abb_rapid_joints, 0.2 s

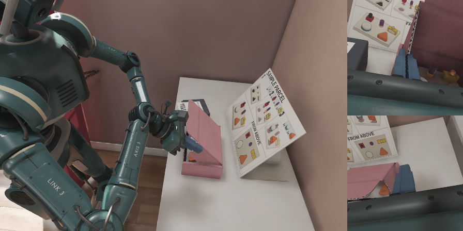R joints 55 35 -66 125 14 -94 -108, 506 -119 221, 80 -3 -60, -4 -100 0, 0. L joints 46 38 -96 95 -54 -68 -58, 548 145 90, 100 -9 1, -9 -99 5, 2. Torso joints 437. Base. Camera 390 -603 764, 5 76 -65, 100 -3 5
T_ROB_R: MoveAbsJ [54.8,35.5,-66.2,124.6,14.5,-93.8,-108.2], vmax, fine, tool0;
T_ROB_R: g_MoveTo 0.0;
T_ROB_L: MoveAbsJ [46.3,37.9,-96.2,95.1,-54.1,-67.6,-57.6], vmax, fine, tool0;
T_ROB_L: g_MoveTo 2.1;
Set_torso [437.3];
Set_base [0.0,0.0,0.0];

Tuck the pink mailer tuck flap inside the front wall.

T_ROB_R: MoveAbsJ [59.8,27.5,-64.2,120.6,23.9,-99.2,-111.2], vmax, fine, tool0;
T_ROB_R: g_MoveTo 0.1;
T_ROB_L: MoveAbsJ [46.2,37.8,-96.1,95.0,-54.4,-67.7,-57.4], vmax, fine, tool0;
T_ROB_L: g_MoveTo 0.3;
